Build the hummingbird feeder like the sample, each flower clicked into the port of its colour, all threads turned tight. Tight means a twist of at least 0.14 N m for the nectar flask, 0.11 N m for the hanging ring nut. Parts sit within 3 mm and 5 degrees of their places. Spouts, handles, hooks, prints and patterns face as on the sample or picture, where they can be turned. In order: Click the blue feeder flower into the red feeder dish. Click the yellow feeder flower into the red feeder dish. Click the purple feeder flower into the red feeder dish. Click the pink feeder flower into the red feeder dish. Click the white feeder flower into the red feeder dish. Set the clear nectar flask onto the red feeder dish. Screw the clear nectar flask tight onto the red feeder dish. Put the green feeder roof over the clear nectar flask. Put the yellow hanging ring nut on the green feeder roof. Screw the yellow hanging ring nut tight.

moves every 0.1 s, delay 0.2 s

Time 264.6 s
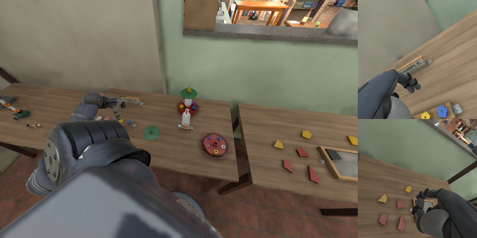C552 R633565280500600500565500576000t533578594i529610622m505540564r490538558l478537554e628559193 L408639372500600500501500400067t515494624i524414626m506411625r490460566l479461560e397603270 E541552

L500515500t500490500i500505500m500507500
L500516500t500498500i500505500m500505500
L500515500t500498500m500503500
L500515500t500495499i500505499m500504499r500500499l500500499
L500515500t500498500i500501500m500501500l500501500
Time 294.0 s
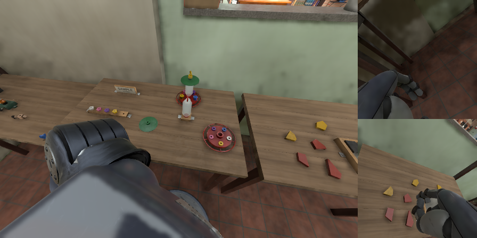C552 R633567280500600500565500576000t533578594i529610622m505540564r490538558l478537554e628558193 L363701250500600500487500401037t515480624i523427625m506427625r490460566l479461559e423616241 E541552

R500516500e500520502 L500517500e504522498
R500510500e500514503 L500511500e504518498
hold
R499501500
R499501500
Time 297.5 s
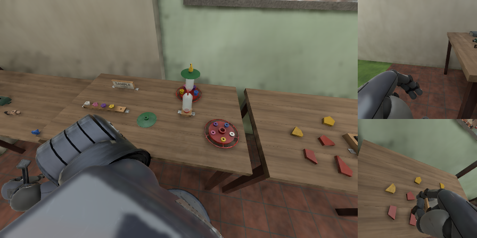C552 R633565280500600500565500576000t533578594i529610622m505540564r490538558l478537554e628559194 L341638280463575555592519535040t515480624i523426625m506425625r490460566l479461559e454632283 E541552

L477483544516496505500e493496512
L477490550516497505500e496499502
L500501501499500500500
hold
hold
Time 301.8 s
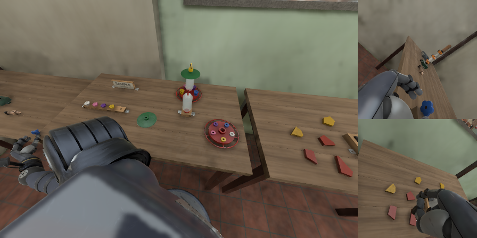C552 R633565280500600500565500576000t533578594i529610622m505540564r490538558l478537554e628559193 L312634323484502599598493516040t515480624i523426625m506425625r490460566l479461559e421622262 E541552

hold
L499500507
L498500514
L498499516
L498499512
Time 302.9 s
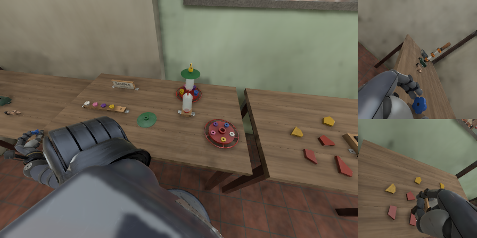C552 R633565280500600500565500576000t533578594i529610622m505540564r490538558l478537554e628559194 L311634329483502599598493517040t515480624i523426625m506425625r490460566l479461559e419621266 E541552

Lt500496500i500504500m500505500
Lt500496500i500504500m500505500
Lt500496500i500504500m500505500
Lt500501500i500504500m500500499
Li500504501
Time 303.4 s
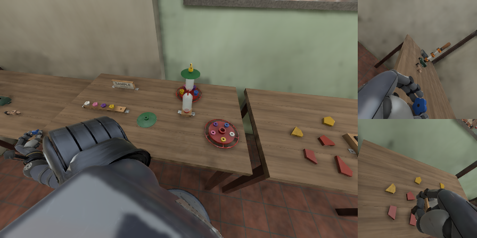C552 R633565280500600500565500576000t533578594i529610622m505540564r490538558l478537554e628559194 L311634329483502599598493517026t515474624i523433625m506433626r490460566l479461559e419621266 E541552

Lt500495499i500501500m500503499
Lt501487497i500502499m500506499r500500498l500500498
Lr500500497
Lt501488497i499504498m500506498l501500497
Lt501488497i499505498m500507497r500500497
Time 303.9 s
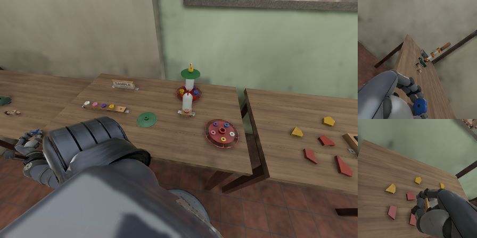C552 R633565280500600500565500576000t533578594i529610622m505540564r490538558l478537554e628559194 L311634329483502599598493517024t515473624i524434626m506434625r490460565l479461558e419621266 E541552

Lr500500497l501499498
Li499505499m499507498r500500497l500500498
Lt501487497m499507498r500500497l500500498
R500496500e500496500 L500497500i499506499l500500498e500496501
R500490500e500490500 L500491500t500486497r500499497l500499498e500490501
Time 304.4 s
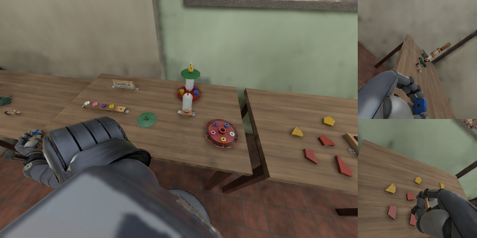C552 R633565280500600500565500576000t533578594i529610622m505540564r490538558l478537554e628559194 L311634329483502599598493517023t516473624i524434625m506434625r490460561l479460555e419621266 E541552

R500484500e500484500 L500484500m500508497l500499498e500484501
R500479500e500480500 L500478500t500486496e500480499
R500474500e500477502 L500473500r499499499l500499499e500478497
R500474500e500477501 L500474500t501485496i499507498e500478497
R500476500e500478501 L500477500m500509497r499499499e500479498
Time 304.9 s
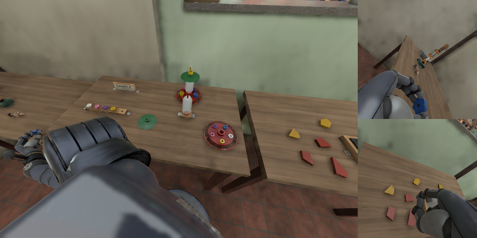C552 R633564280500600500565500576000t533578594i529610622m505540564r490538558l478537554e629557194 L311633329483502599598492517023t515472624i524434625m506434625r491459557l479459552e419620266 E541552

R500480499e500480499 L500480499e500479500
R500479500e500479499 L500479499r500499499e500479500
R500479500e500479500 L500479500e500479500
R500479500e500479500 L500479500e499479500
R500481500e500480499 L500480500t501484496e500479501
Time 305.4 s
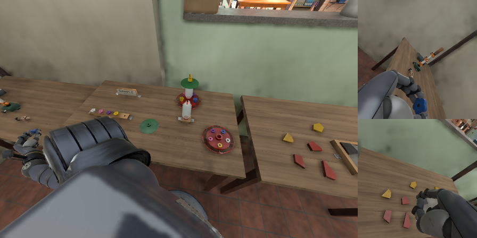C552 R633563280500600500565500576000t533578594i529610622m505540564r490538558l478537554e629557194 L311632329483502599598493517023t515472624i524435625m506435625r490458556l478458551e419620265 E541552

R500480500e500479499 L500480500e500479501
R500479499e500479500 L500479500e500479500
R500478499e500479500 L500478500e500479500
R500480500e500480499 L500480499e500479501
R500485500e500481498 L500485500e500479504
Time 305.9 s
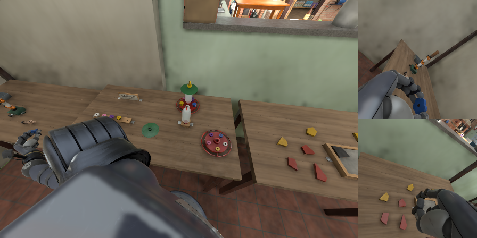C552 R633563280500600500565500576000t533578594i529610622m505540564r490538558l478537554e629557194 L311632329483502599598493517023t515472624i524435625m506435625r490457556l478458551e419620265 E541552

R500491500e500487497 L500491500e500485504
Le500494502
hold
hold
hold
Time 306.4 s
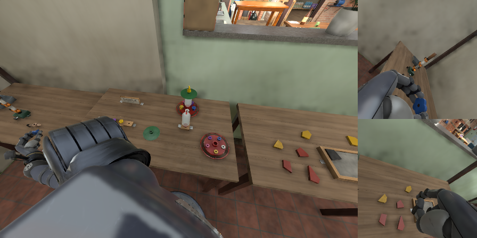C552 R633565280500600500565500576000t533578594i529610622m505540564r490538558l478537554e628559193 L311634329483502599598492517023t515472624i524435625m506435625r490457556l478458551e419621266 E541552

hold
L509500503495500504500
L518501506490501509500
L524502507487502511500
L525501507486502511500
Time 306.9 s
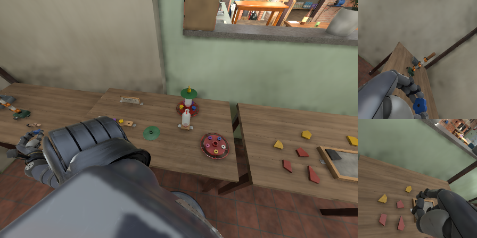C552 R633565280500600500565500576000t533578594i529610622m505540564r490538558l478537554e629559193 L315635330484508598599500516023t515472624i524435625m506435625r490457556l478458551e422623265 E541552

L526501507486502511500
L525502507486503511500
L525502508486504511500
L525502508487505510500t500484495m500510496e507498478
L525502508487505510500e505497478
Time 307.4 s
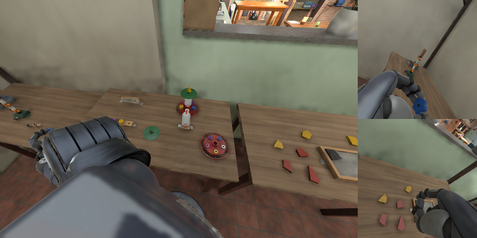C552 R633565280500600500565500576000t533578594i529610622m505540564r490538558l478537554e628559193 L327636334484529594597521510023t515472624i524435625m506435625r490457556l478458551e429625258 E541552

L525502508486505510500e506498483
L526502509486506510500
L525502509486507509500
L525502509486508509500
L525502508486508509500
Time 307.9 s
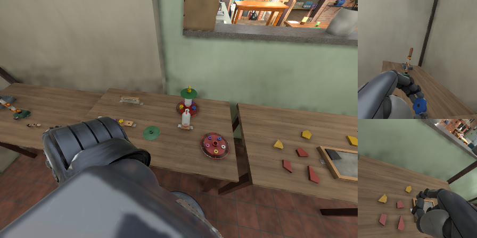C552 R633565280500600500565500576000t533578594i529610622m505540564r490538558l478537554e628559194 L341639338486550585592539493023t515472624i524435625m506435625r490457556l478458551e433625249 E541552

L525502508486508508500
L525502508486508508500
L525503508487509508500
L525503509487510507500
L525502509486510506500
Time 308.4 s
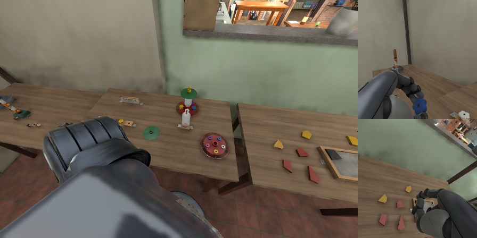C552 R633565280500600500565500576000t533578594i529610622m505540564r490538558l478537554e628559193 L356641343488570570581548465023t515472624i524435625m506435625r490457556l478458551e440626248 E541552

L525502509486511506500
L525503509487511506500
L524503509487511505500e491495494
L525503509487511505500e484492492
L525503509487512504500
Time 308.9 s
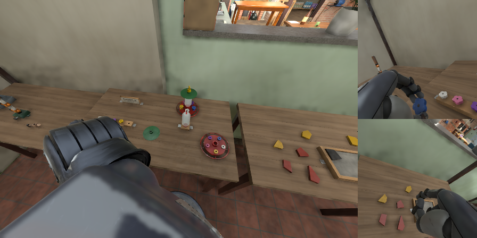C552 R633565280500600500565500576000t533578594i529610622m505540564r490538558l478537554e628559193 L368643347491584554568545442023t515472624i524435625m506435625r490457556l478458551e439626246 E541552

L525503509487512503500
L525503510487512503500
L525503509487513503500
L525503509487513502500
L524503509487513501500
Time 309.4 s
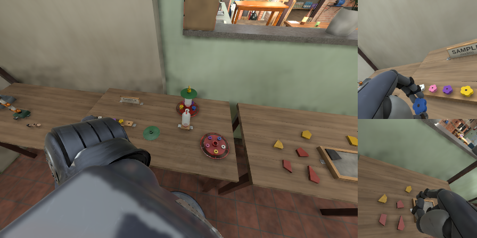C552 R633565280500600500565500576000t533578594i529610622m505540564r490538558l478537554e628559193 L382645351494594533549532419023t515472624i524435625m506435625r490457556l478458551e432623245 E541552

L524503509488513500500
L525504510488513500500
L525504509488513500500
L523503508489512499500
L519503507491510499500
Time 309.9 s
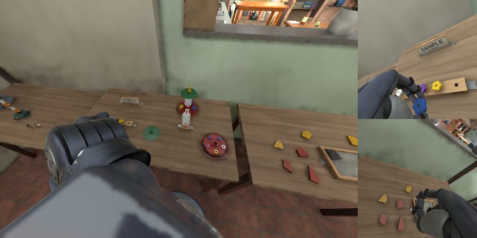C552 R633565280500600500565500576000t533578594i529610622m505540564r490538558l478537554e628559193 L396647356498600509525509404023t515472624i524435625m506435625r490457556l478458551e419618252 E541552

L510502504494506499500
L503500501
hold
hold
L511500498500503500500
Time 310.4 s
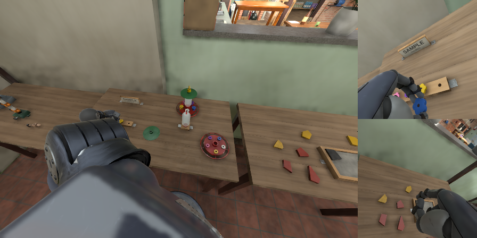C552 R633565280500600500565500576000t533578594i529610622m505540564r490538558l478537554e628559193 L402648357500600500516500401023t515472624i524435625m506435625r490457556l478458551e415617256 E541552

L523501496500507500500
L537501493500511500500
L547500492500515500500
L552499491500517500500e494493491
L554499490500517499500e491492493
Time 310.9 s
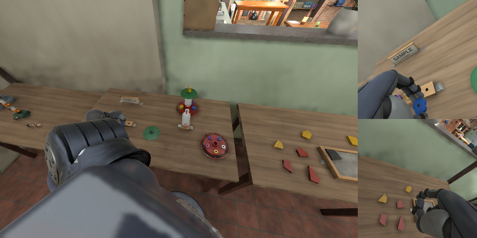C552 R633565280500600500565500576000t533578594i529610622m505540564r490538558l478537554e628559193 L416648355500600500500500400023t515472624i524435625m506435625r490457556l478458551e416617253 E541552

L554499489500517499500
L554499490500517499500
L554498490500517499500
L555497490500517500500
L555497491500517500500
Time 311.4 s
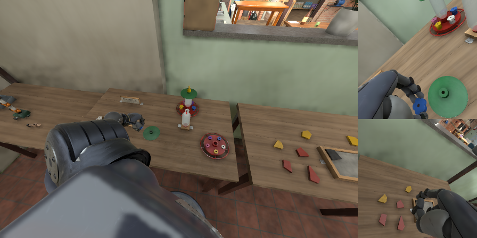C552 R633565280500600500565500576000t533578594i529610622m505540564r490538558l478537554e629559193 L443648350500600500472500404023t515472624i524435625m506435625r490457556l478458551e415616252 E541552

L554498491500517499500
L554498491500517499500
L554498491500517500500
L554498492500517500500
L554499493500517499500
